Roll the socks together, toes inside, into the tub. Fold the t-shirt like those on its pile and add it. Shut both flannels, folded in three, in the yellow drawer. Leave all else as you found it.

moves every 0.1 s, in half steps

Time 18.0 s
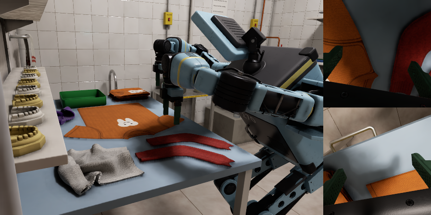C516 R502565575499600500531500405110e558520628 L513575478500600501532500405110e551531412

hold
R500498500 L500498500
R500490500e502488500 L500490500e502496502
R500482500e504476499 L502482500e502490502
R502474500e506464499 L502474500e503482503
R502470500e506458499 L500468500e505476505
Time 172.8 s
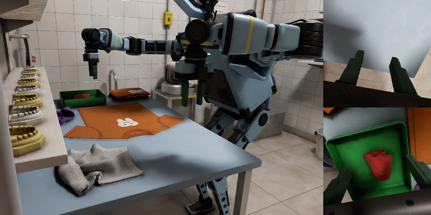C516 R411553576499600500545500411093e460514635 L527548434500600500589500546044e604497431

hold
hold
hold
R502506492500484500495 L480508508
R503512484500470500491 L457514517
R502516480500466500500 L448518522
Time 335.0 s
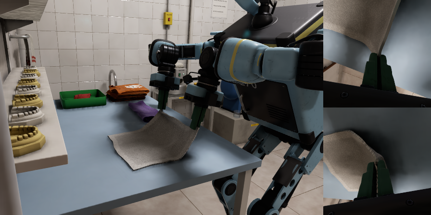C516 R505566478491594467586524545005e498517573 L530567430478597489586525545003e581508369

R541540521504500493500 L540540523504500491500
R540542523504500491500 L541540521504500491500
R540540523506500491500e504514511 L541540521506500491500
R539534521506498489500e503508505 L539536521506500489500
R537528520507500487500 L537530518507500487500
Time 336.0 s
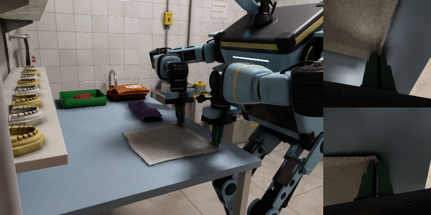C516 R526584489511597478588501547005e500525576 L551585441499600499589501546003e581520370

R507506504503500497500 L507506504503500497500
R500500500
hold
hold
hold
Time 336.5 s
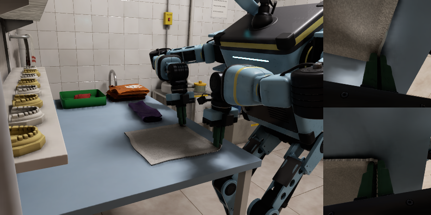C516 R527584489512597479588499547005e500526576 L552585441500600500589500546003e581520370

R495492497503500495500 L495490497503500495500
R491482496507500487500 L491482496507500487500
R489478494508500483500 L489478494508500483500
R489478494508500483500 L489478494508500483500
R488478491508500483500 L485480493510500484500
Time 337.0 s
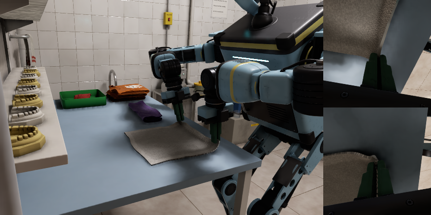C516 R524580488524596485587486546005e499524574 L549581440512599506588486546003e581519370

R482480488507500485500 L482482490509500486500
R478482487507500487500 L478484489507500485500
R478484487507500485500 L476484489507500485500
R474488486507500485500e491492474 L476488487507500487500
R472492486507498487500 L474492486507500487500
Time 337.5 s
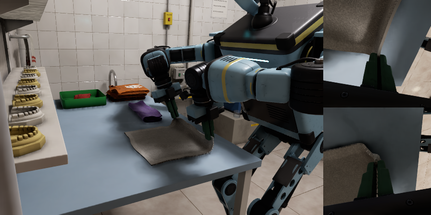C516 R518576485536593492585471545005e497522568 L543577436525596513585472545003e580518371

R472494486507500487500 L470494485507502487500
R473496484507500485500 L470496485507502485500
R473500484507500485500 L472500486507500485500
R473504484507500487500 L473506484507500487500
R472506486507500487500 L473508484507500487500
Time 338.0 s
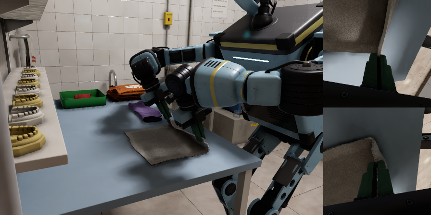C516 R511576481548588498580458543005e495523560 L535577432537591519581458542003e576520374

R474508486507500487500 L474508486507500485500
R476512487507500487500 L476510489507500485500
R480516490507500487500 L480514490507500487500
R482516490507500487500 L482518490507500487500
R484518490507500487500 L482518490507500487500
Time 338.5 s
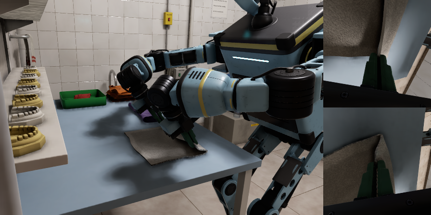C516 R505579478559581504574445539005e494527551 L529580429549584525574445538003e571524380

R485526493504500491500 L485526493506500491500
R489532494503500495500e503510478 L489532494503500495500
R493522496 L495522497
hold
R500500500500500500500
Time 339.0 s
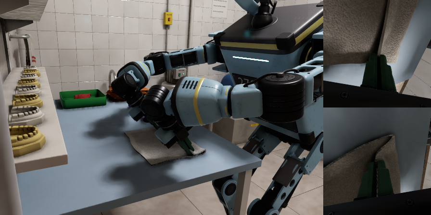C516 R503584477562579506571441538005e495529546 L527585428552581527572442537003e569527384

hold
L498500500500500498500
R497500505 L497500503
R494500511 L496500509
R491498512 L494500511
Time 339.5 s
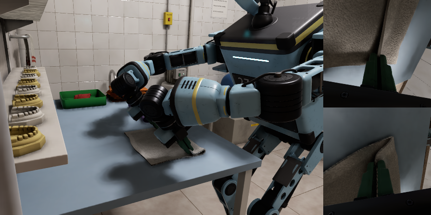C516 R502584478562579506571441538005e495529547 L527585429552581527572441537003e568527385

R493498513500500500505 L494498509500500500510
R498496510 L499496506500500502507
R503494505500500500509 L503494503500500502514
R503494503498500502500 L506494501
R502494500497500503500 L504492501500498502507
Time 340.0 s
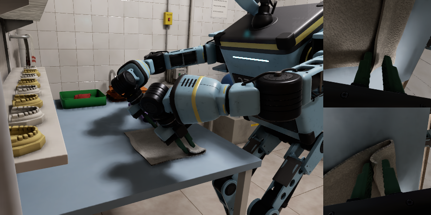C516 R502583480561579505572442539018e495528549 L527584431551582527572442538020e568527385

R491492494497500505500 L491490496497500505500
R478488487496500507504 L476488489496500509500
R470488485496500509500 L470488485494500511500
R470488485493500513503 L471488484494500511505
R468482485490500518500 L468482485490500516500
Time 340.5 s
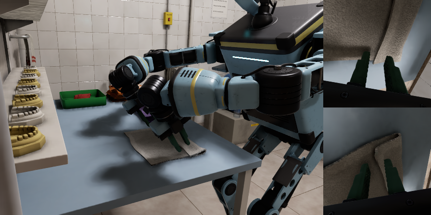C516 R495580476553585501577451541025e494526548 L521581427544587523577451540025e567523385

R464474486487500524504 L464474486489500524504
R464470488486500528500e496468520 L462470488486500528500
R464472488486500528503 L462470486486500528503e502460490
R462470488486502528500 L464470488486500528500e504462491
R462472486486502526500 L462472486486500528500
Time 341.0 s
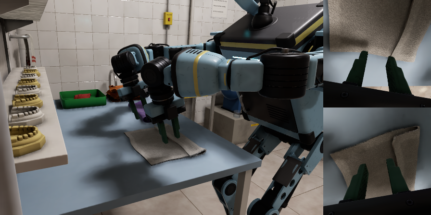C516 R485572473531595489586477546032e493519552 L510573424520597511587477545032e568514383

R459488481489500522500 L459486481487500522500
R456506478490500516504 L456502476490500516504
R452512475491500514500 L452512475493500515500
R456512478493500513500 L456512478493500513500
R475506484496500509500 L474506486496500509500
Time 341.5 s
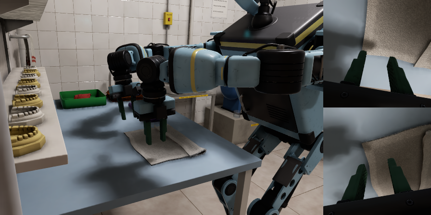C516 R474573467517597481588494547036e493519550 L499574418505600503589494546036e566513385

R491502494 L491502494
hold
hold
R497518497509500504500 L493516496500500498500
R493534494519500508500 L487532493
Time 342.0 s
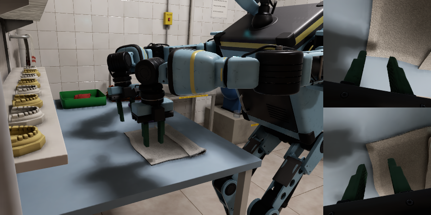C516 R473575467514598485588494547036e493519548 L497576417505600503589494546036e566513386

R491542492521500509500 L484540490500498498500
R491538494521500509500 L484538490500498498500
R495532497 L491530494
R498524498e501502488 L498524500
R500520500502500500500 L500520500
